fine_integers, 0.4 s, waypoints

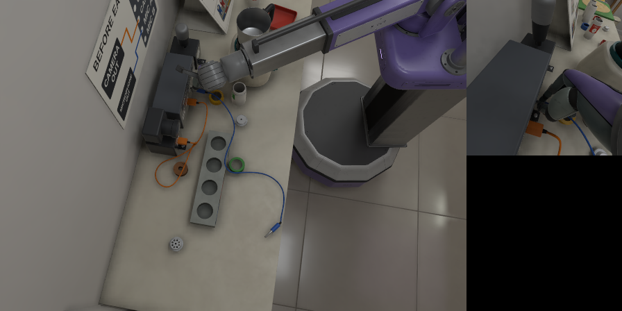R 743 169 59, 41 15 -90, -26 -93 -28, 0, tips 15 42 121, 17 53 120, 7 34 79, -8 30 73, -17 31 65. Base. Camera 639 785 1169, -2 -32 -95, -100 1 2
74268,16927,5857,-28211,4614,-5782,0,1524,4185,12087,1714,5311,12026,662,3417,7892,-821,3043,7320,-1739,3121,6524,0,0,0

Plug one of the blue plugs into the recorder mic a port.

74717,16961,5927,-28180,4591,-5808,0,1629,5028,11835,1806,4721,11843,662,3422,8072,-857,2983,7180,-1719,3138,6671,-13,-29,1
